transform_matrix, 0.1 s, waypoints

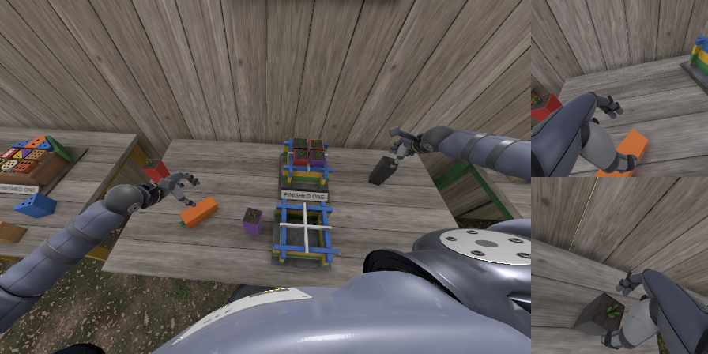R 447 -646 160, 0 0 -100, 76 -65 0, 70, tips 15 5 125, 24 89 126, 7 89 125, -10 40 66, -21 39 60. L 492 144 157, -5 -42 -90, -99 12 0, 70, tips 15 -4 124, 24 -89 126, 6 -89 126, -10 -40 66, -21 -39 60. Base. Camera 120 -19 701, 56 -15 -82, -26 -97 0
right matrix: 0.651 0.759 0.000 0.447 0.759 -0.651 0.000 -0.646 0.000 0.000 -1.000 0.160; gripper: 0.070; thumb: 0.015 0.005 0.125; index: 0.024 0.089 0.126; middle: 0.007 0.089 0.125; ring: -0.010 0.040 0.066; little: -0.021 0.039 0.060
left matrix: -0.112 -0.992 -0.050 0.492 -0.897 0.122 -0.424 0.144 0.427 -0.002 -0.904 0.157; gripper: 0.070; thumb: 0.015 -0.004 0.124; index: 0.024 -0.089 0.126; middle: 0.006 -0.089 0.126; ring: -0.010 -0.040 0.066; little: -0.021 -0.039 0.060
base: 0.000 0.000 0.000

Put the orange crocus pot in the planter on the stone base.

right matrix: 0.643 0.766 -0.001 0.447 0.766 -0.643 -0.001 -0.646 -0.002 0.000 -1.000 0.161; gripper: 0.069; thumb: 0.015 0.004 0.125; index: 0.023 0.089 0.126
left matrix: -0.003 -1.000 0.002 0.483 -0.872 0.002 -0.489 0.164 0.489 -0.003 -0.872 0.147; gripper: 0.069; thumb: 0.015 -0.004 0.125; middle: 0.006 -0.090 0.126
base: 0.000 0.000 -0.001
